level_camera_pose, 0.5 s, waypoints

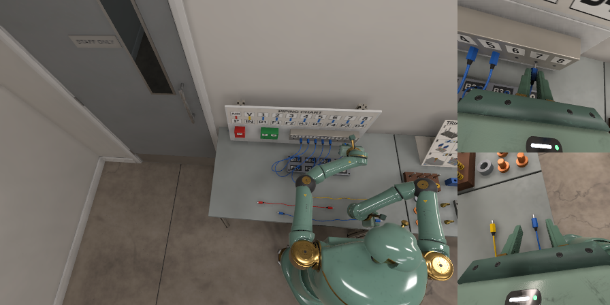R 657 1467 234, 70 72 -6, -9 0 -100, 48. L 535 1362 615, 7 74 67, 99 0 -10, 13. Base. Camera 1520, -8 91 40, 100 8 0
R664867309570572494491500400048 L634840404507574567599500490013 B500500500

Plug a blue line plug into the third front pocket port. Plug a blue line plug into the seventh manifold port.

L634840407507574567599500490000
